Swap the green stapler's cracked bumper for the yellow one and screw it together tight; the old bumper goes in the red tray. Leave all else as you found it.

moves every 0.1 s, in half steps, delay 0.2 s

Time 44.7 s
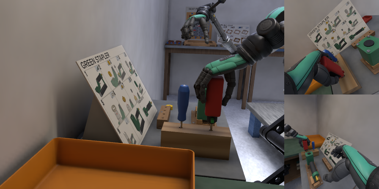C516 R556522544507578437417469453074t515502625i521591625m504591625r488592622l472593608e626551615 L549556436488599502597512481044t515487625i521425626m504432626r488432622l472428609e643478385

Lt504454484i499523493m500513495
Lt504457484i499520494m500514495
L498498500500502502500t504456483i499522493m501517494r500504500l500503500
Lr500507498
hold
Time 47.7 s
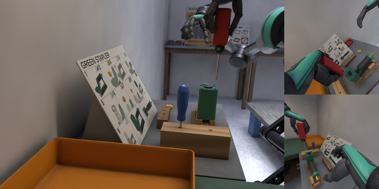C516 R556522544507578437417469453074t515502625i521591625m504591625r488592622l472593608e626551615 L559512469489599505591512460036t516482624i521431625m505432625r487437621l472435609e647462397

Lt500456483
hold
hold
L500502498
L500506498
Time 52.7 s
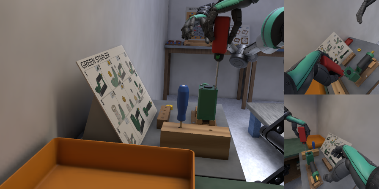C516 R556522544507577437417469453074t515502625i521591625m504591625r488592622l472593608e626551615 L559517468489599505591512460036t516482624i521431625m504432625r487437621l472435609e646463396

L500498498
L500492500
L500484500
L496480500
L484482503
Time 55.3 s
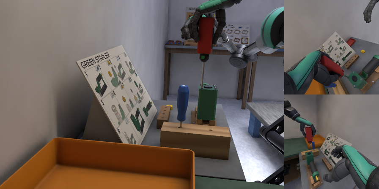C516 R556522544507578437417469453074t515502625i521591625m504591625r488592622l472593608e626551615 L548518470490599504591511460036t517482624i521431625m504432625r488437621l472435609e635466398

L500516498e494510496
hold
hold
hold
hold
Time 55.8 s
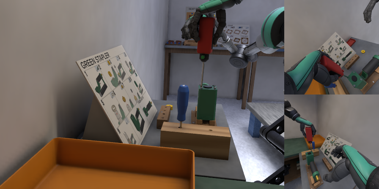C516 R556522544507577437417469453074t515502625i521591625m504591625r488592622l472593608e626551615 L548518470489599504591512460036t516482624i521431625m504432625r487437621l472435609e634469396

hold
hold
Lt501455483
L500514498
hold
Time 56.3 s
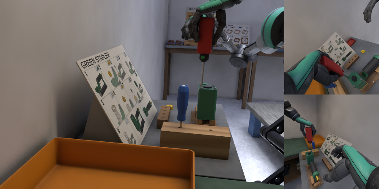C516 R556522544507578437417469453074t515502625i521591625m504591625r488592622l472593608e626551615 L548518470489599504591511460036t516482624i521431625m504432625r487437621l472435609e634469396

L500514498
hold
hold
hold
hold
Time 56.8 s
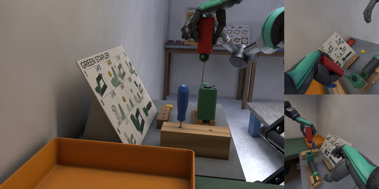C516 R556522544507578437417469453074t515502625i521591625m504591625r488592622l472593608e626551615 L548518470489599504591511460036t515482624i521431625m504432625r487437621l472435609e634469396

hold
hold
hold
hold
hold
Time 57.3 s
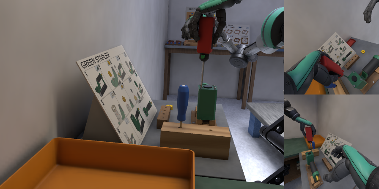C516 R556522544507578437417469453074t515502625i521591625m504591625r488592622l472593608e626551615 L548518470489599504591512460036t515482624i521431625m504432625r487437621l472435609e634469396

hold
hold
hold
hold
hold
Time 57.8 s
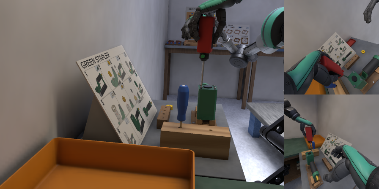C516 R556522544507578437417469453074t515502625i521591625m504591625r488592622l472593608e626551615 L548518470489599504591512460036t515482624i521431625m504432625r487437621l472435609e634469396

hold
hold
hold
hold
hold
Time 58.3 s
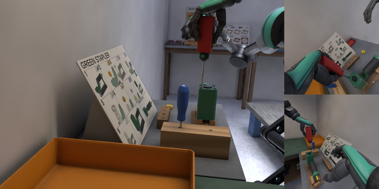C516 R557522544507577437417469453074t515502625i521591625m504591625r488592622l472593608e626551615 L548518470489599504591512460036t515482624i521431625m504432625r487437621l472435609e634469396

hold
hold
hold
L500514498
L500510498
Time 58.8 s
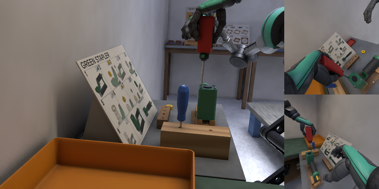C516 R557522544507577437417469453074t515502625i521591625m504591625r488592622l472593608e626551615 L548518470489599504591512460036t515482624i521431625m504432625r487437621l472435609e634469396

L500506498
L500502498
L500498498
L500492500t503455482m501515494r500505499
L500486502
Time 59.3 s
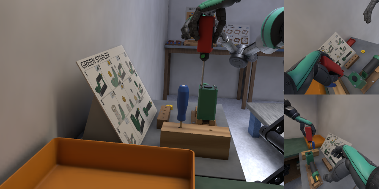C516 R556522544507578437417469453074t515502625i521591625m504591625r488592622l472593608e626551615 L548517470490599504591511460036t515482624i521431625m504432626r487437621l472435609e634469396

L502480504
L505480516
L506484530500500498500
L504494534e481494517
L504502534e477506510
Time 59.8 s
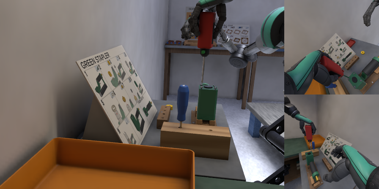C516 R556522543507578437417469453074t515502625i521591625m504591625r488592622l472593608e626551615 L548514471490599504591511460036t515482624i521431625m504432626r487438622l472435609e634467397

L504508530e481504509
L504510524e483504509
L503506516e488504505
hold
hold
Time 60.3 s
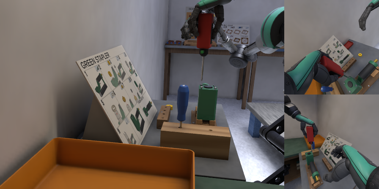C516 R556522544507578437417469453074t515502625i521591625m504591625r488592622l472593608e626551615 L549515479491600504591510460036t515482624i521431625m504432626r487438622l472435609e629467401

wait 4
L502500502
L502506502
L502508502
L502508500
L502510500
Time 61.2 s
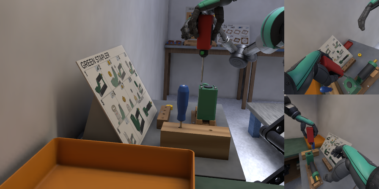C516 R556522544507578437417469453074t515502625i521591625m504591625r488592622l472593608e626551615 L549517480491600504591510460036t515482624i521431625m504432626r487438622l472435609e628468401

L500510500
L500512500e494508496
L500514500e490514495
L500516498
hold
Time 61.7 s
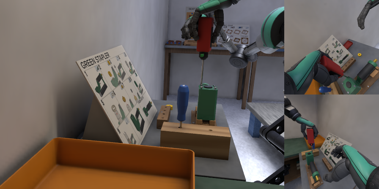C516 R556522544507578437417469453074t515502625i521591625m504591625r488592622l472593608e626551615 L549518481490599504591510460036t515482624i521431625m504431625r487438621l472435609e628468401

Lt504456483
hold
hold
hold
hold
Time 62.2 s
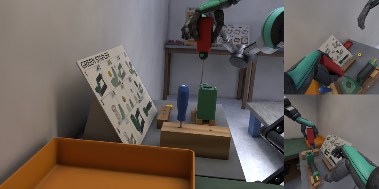C516 R556522544507577437417469453074t515502625i521591625m504591625r488592622l472593608e626551615 L550518481490599504591511460036t515482624i521431625m504431625r487438621l472435609e627469400

hold
L500516498
hold
hold
L500516498
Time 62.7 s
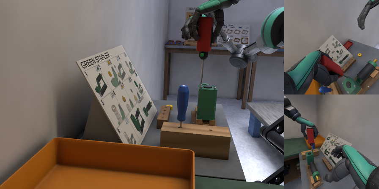C516 R556522544507578437417469453074t515502625i521591625m504591625r488592622l472593608e626551615 L550518481490599504591511460036t515482624i521431625m504431625r487438621l472435609e627469400

hold
hold
hold
hold
Lm500515495r501502499
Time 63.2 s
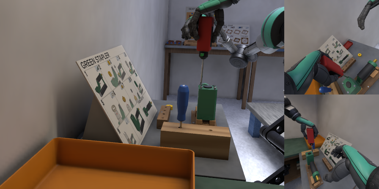C516 R556522544507578437417469453074t515502625i521591625m504591625r488592622l472593608e626551615 L550518481490599504591511460036t515482624i521431625m504431625r487438621l472435609e627469400

hold
hold
Lr501504499
hold
hold
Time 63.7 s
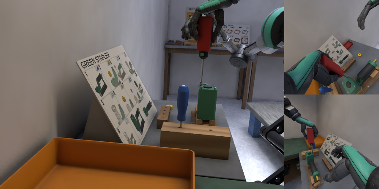C516 R556522544507578437417469453074t515502625i521591625m504591625r488592622l472593608e626551615 L550518481490599504591511460036t516482624i521431625m504431625r487438621l472435609e627469400

hold
L500518498
hold
hold
hold
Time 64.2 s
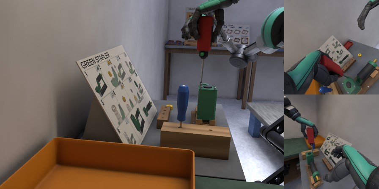C516 R556522544507578437417469453074t515502625i521591625m504591625r488592622l472593608e626551615 L550518481490599504591511460036t516482624i521431625m504431625r487439621l472435609e627469400

hold
hold
hold
hold
Lr501502499
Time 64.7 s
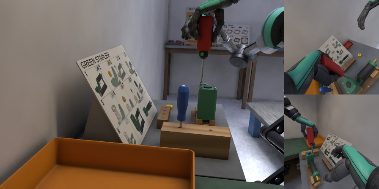C516 R556522544507578437417469453074t515502625i521591625m504591625r488592622l472593608e626551615 L550518481490599504591511460036t516482624i521431625m504431625r487439621l472435609e627469400

hold
hold
L498514498r501504499
L498508498
L500504498
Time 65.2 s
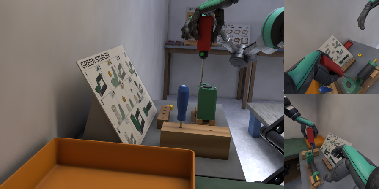C516 R556522544507578437417469453074t515502625i521591625m504591625r488592622l472593608e626551615 L550518481490599504591511460036t516482624i521431625m504431625r487438621l472435609e627469400

L500500500
L500496500r500503499
L500492500
L502484500
L506480500r501501500
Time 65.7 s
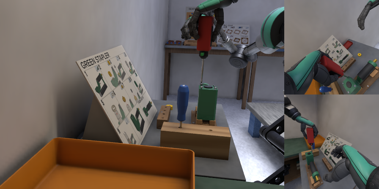C516 R556522544507578437417469453074t515502625i521591625m504591625r488592622l472593608e626551615 L549517481491600503591509460036t516482624i521431625m504431625r487438621l472435609e627469400

L518482497
L532486494
L536492494
L534500494
L530508496
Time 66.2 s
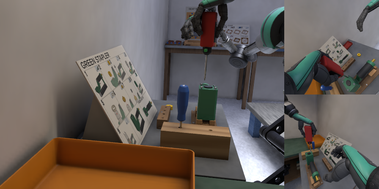C516 R556522544507577437417469453074t515502625i521591625m504591625r488592622l472593608e626551615 L553514480491600504591510460036t516482624i521431625m504431625r487438622l472435609e630468399

L526510496
L516504497
hold
hold
hold
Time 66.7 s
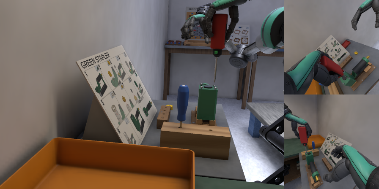C516 R556522544507577437417469453074t515502625i521591625m504591625r488592622l472593608e626551615 L560515479491600504591510460036t516482624i521431625m504431625r487438622l472435609e634469396

hold
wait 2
L500504500
L500508502
L502510502
L502510500
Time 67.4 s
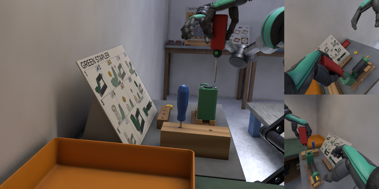C516 R556522544507578437417469453074t515502625i521591625m504591625r488592622l472593608e626551615 L560516479491600504591510460036t516482624i521431625m504431625r487438622l472435609e634469396

L502508500
L500508500
L500512500
L500516500
L500518500500498498500
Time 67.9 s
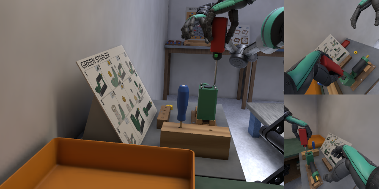C516 R556522544507578437417469453074t515502625i521591625m504591625r488592622l472593608e626551615 L560518479491599504591510460036t516482624i521431625m504431625r487438622l472435609e634469396

hold
L500516498500500498500
hold
hold
hold
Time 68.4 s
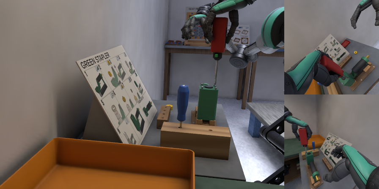C516 R556522544507578437417469453074t515502625i521591625m504591625r488592622l472593608e626551615 L560518479491599504591510460036t515482624i521431625m504431625r487438622l472435609e634469396

hold
hold
hold
hold
L498518498
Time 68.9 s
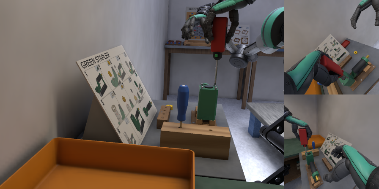C516 R556522544507578437417469453074t515502625i521591625m504591625r488592622l472593608e626551615 L560518479491599504591510460036t515482624i521431625m504431625r487438622l472435609e634469396

hold
L498518498
hold
hold
hold
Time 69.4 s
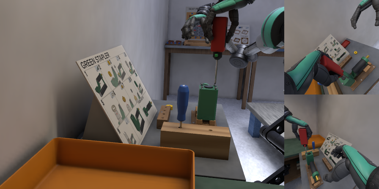C516 R557522544507578437417469453074t515502625i521591625m504591625r488592622l472593608e626551615 L560518479491599504591510460036t515482624i521431625m504431625r487438622l472435609e634469396

hold
hold
hold
hold
L500520498
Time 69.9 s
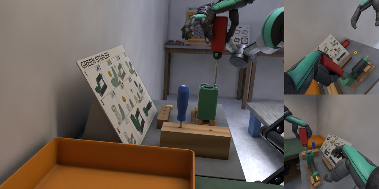C516 R557522544507578437417469453074t515502625i521591625m504591625r488592622l472593608e626551615 L560518479491599504591510460036t515482624i521431625m504431625r487438622l472435609e634469396

L500518498
hold
hold
hold
hold
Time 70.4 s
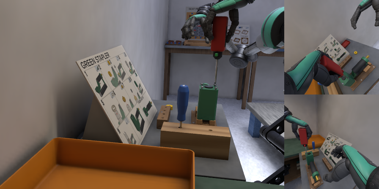C516 R557522544507578437417469453074t515502625i521591625m504591625r488592622l472593608e626551615 L560518479491599504591510460036t515482624i521431625m504431625r487438622l472435609e634469396

hold
hold
hold
hold
hold
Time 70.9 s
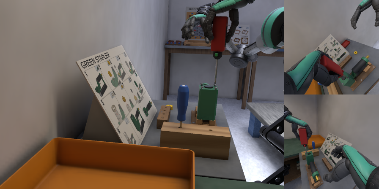C516 R557522544507578437417469453074t515502625i521591625m504591625r488592622l472593608e626551615 L560518479491599504591510460036t515482624i521431625m504431625r487438622l472435609e634469396

hold
hold
hold
hold
hold
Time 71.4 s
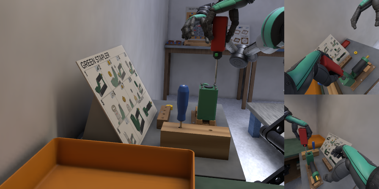C516 R557522544507578437417469453074t515502625i521591625m504591625r488592622l472593608e626551615 L560518479491599504591510460036t515482624i521431625m504431625r487438622l472435609e634469396

hold
hold
hold
hold
hold
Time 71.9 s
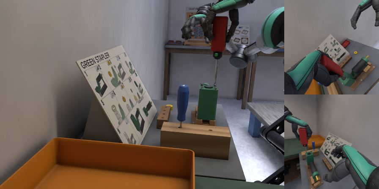C516 R557522544507578437417469453074t515502625i521591625m504591625r488592622l472593608e626551615 L560518479491599504591510460036t515482624i521431625m504431625r487438622l472435609e634469396

hold
hold
hold
hold
hold
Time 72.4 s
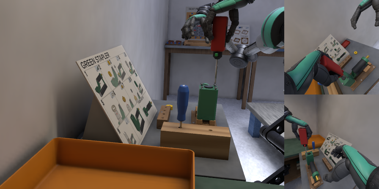C516 R557522544507578437417469453074t515502625i521591625m504591625r488592622l472593608e626551615 L560518479491599504591510460036t515482624i521431625m504431625r487438622l472435609e634469396

hold
hold
hold
hold
hold
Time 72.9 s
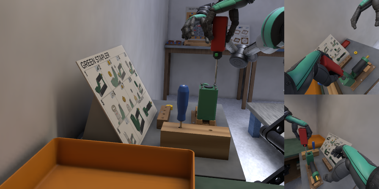C516 R557522544507578437417469453074t515502625i521591625m504591625r488592622l472593608e626551615 L560518479491599504591510460036t515482624i521431625m504431625r487438622l472435609e634469396

hold
hold
hold
hold
hold
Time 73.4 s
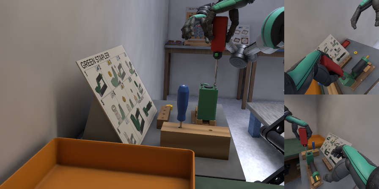C516 R557522544507578437417469453074t515502625i521591625m504591625r488592622l472593608e626551615 L560518479491599504591510460036t515482624i521431625m504431625r487438622l472435609e634469396

hold
hold
hold
hold
hold
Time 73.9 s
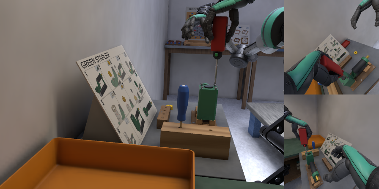C516 R557522544507578437417469453074t515502625i521591625m504591625r488592622l472593608e626551615 L560518479491599504591510460036t515482624i521431625m504431625r487438622l472435609e634469396

hold
hold
hold
hold
hold
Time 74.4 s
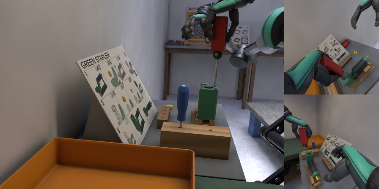C516 R557522544507578437417469453074t515502625i521591625m504591625r488592622l472593608e626551615 L560518479491599504591510460036t515482624i521431625m504431625r487438622l472435609e634469396

hold
hold
hold
hold
hold
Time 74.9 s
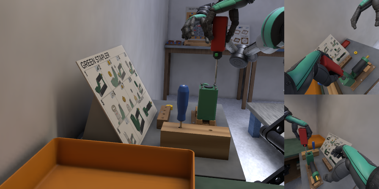C516 R557522544507578437417469453074t515502625i521591625m504591625r488592622l472593608e626551615 L560518479491599504591510460036t515482624i521431625m504431625r487438622l472435609e634469396

hold
hold
hold
hold
hold
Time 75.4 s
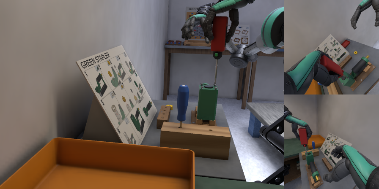C516 R557522544507578437417469453074t515502625i521591625m504591625r488592622l472593608e626551615 L560518479491599504591510460036t515482624i521431625m504431625r487438622l472435609e634469396

hold
hold
hold
hold
hold
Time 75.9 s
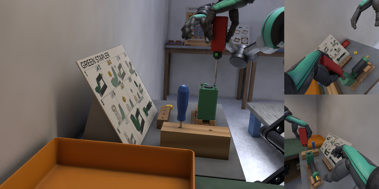C516 R557522544507578437417469453074t515502625i521591625m504591625r488592622l472593608e626551615 L560518479491599504591510460036t515482624i521431625m504431625r487438622l472435609e634469396

hold
hold
hold
hold
hold
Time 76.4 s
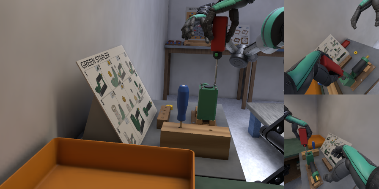C516 R557522544507578437417469453074t515502625i521591625m504591625r488592622l472593608e626551615 L560518479491599504591510460036t515482624i521431625m504431625r487438622l472435609e634469396

hold
L498514498
L498508498
L498502498
L500496498
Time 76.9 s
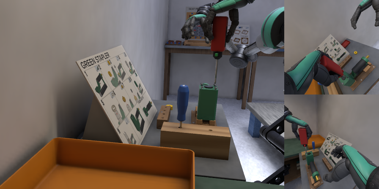C516 R556522544507578437417469453074t515502625i521591625m504591625r488592622l472593608e626551615 L560518479491600504591510460036t515482624i521431625m504431625r487438622l472435609e634469396

L500490500
L500484500
L502474500
L500470496e502500498
L497472480500496500500e503508490
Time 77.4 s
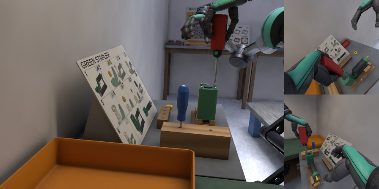C516 R556522544507578437417469453074t515502625i521591625m504591625r488592622l472593608e626551615 L560515479491600504591509460036t515482624i521431625m504431625r487438622l472435609e634468396

L492480462500494500500e511512483
L484488439500490500500
L479490419500488500500
L476492407500486500500
L476500405500486500500
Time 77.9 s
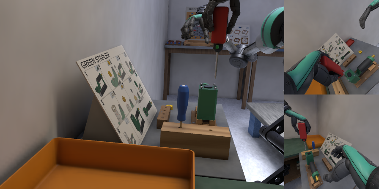C516 R556522544507577437417469453074t515502625i521591625m504591625r488592622l472593608e626551615 L557510469491600503593510465036t515482624i521431625m504431625r487438622l472435609e637471393

L478512411500488500500
L481526421500490500500
L484550437498492500500
L487570451498494500500e509540477
L489574461500494500500e505542480
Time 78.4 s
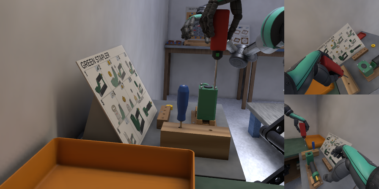C516 R556522544507577437417469453074t515502625i521591625m504591625r488592622l472593608e626551615 L552513447491600503596510475036t515482624i521431625m504431625r487438622l472435609e644480384

L492570468
L497554480500498500500
L499538490
L500530498
L500526500
